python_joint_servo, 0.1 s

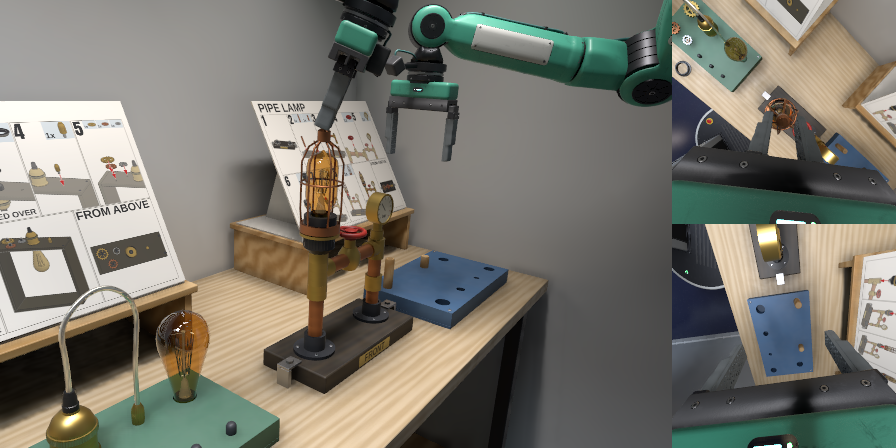R joints 39 30 -56 101 49 -99 120, 537 -146 310, 0 0 -100, 91 41 0, 100. L joints 79 27 -108 123 59 -95 -25, 430 116 375, 21 27 -94, 81 -59 1, 28. Torso joints 940. Base. Camera -176 481 427, 81 -52 -27, -53 -85 5
right.servo_j([0.687, 0.519, -0.972, 1.758, 0.849, -1.732, 2.090])
right.gripper.move(0.100)
left.servo_j([1.375, 0.478, -1.880, 2.151, 1.038, -1.651, -0.441])
left.gripper.move(0.028)
torso.move(0.940)
base.move(0.000, 0.000, 0.000)

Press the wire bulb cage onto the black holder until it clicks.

left.servo_j([1.382, 0.482, -1.874, 2.155, 1.048, -1.653, -0.447])
